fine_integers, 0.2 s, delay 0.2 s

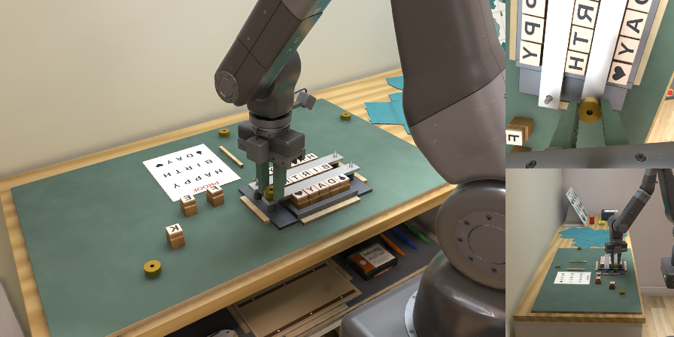R 433 65 66, 0 0 -100, -95 -30 0, 24. Base. Camera -143 423 528, 74 -42 -52, -51 -86 -3
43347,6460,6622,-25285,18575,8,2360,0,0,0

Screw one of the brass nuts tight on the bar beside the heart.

43344,6443,6566,-14973,27584,-20,0,1,-4,-4
